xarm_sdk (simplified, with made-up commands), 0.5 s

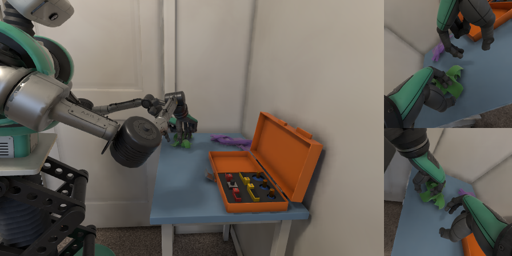R 554 102 836, 0 -1 -100, 74 67 -1, 45, tips 15 17 124, 24 77 125, 7 77 125, -10 41 66, -22 39 60. L 542 219 792, 6 -3 -100, -98 21 -6, 30, tips 16 -25 124, 24 -69 126, 6 -69 126, -10 -40 66, -22 -39 59. Base. Camera 242 -723 1175, 37 87 -31, 92 -38 3
right.set_servo_cartesian([554.1, 102.5, 835.8, -179.6, 0.3, 132.0])
right.set_gripper_position(394)
right.move_thumb(14.8, 17.1, 124.4)
right.move_index(24.1, 76.6, 125.0)
right.move_middle(6.6, 76.7, 125.2)
right.move_ring(-9.7, 40.7, 65.5)
right.move_little(-21.5, 38.9, 59.9)
left.set_servo_cartesian([542.0, 219.2, 792.1, -176.4, -0.8, -102.4])
left.set_gripper_position(262)
left.move_thumb(16.0, -24.6, 124.3)
left.move_index(24.3, -69.2, 125.9)
left.move_middle(6.3, -69.2, 125.8)
left.move_ring(-9.6, -40.0, 65.9)
left.move_little(-21.6, -39.0, 59.0)
base.move(0.0, 0.0, 0.0)

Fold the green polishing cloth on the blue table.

right.set_servo_cartesian([554.2, 102.4, 835.8, -179.6, 0.3, 132.0])
right.set_gripper_position(396)
right.move_thumb(14.9, 17.0, 124.4)
right.move_ring(-9.8, 41.0, 65.3)
right.move_little(-21.3, 38.9, 60.0)
left.set_servo_cartesian([544.5, 217.0, 793.1, -177.5, -0.4, -104.6])
left.set_gripper_position(263)
left.move_thumb(15.0, -24.6, 124.3)
left.move_index(23.9, -69.0, 125.4)
left.move_middle(6.3, -69.2, 124.8)
left.move_ring(-9.7, -39.8, 65.8)
left.move_little(-21.4, -39.1, 58.7)
